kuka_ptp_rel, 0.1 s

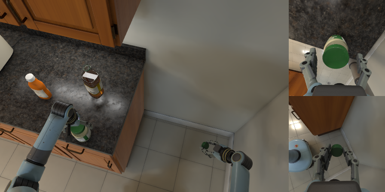R joints 9 9 73 46 -63 -86, 496 -195 926, 37 52 -77, 91 -37 18, 35. L joints 1 37 97 37 -96 23, 379 443 1018, 2 0 -100, 32 -95 1, 104. Torso joints 705. Camera 122 27 2039, 45 13 -88, 28 -96 0

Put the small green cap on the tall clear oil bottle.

R: PTP_REL {A1 0.26, A2 -0.05, A3 0.39, A4 -0.39, A5 -0.68, A6 0.03}
R: GRIP(23.8)
L: PTP_REL {A1 0.04, A2 0.29, A3 0.33, A4 0.33, A5 -0.28, A6 0.23}
L: GRIP(103.4)
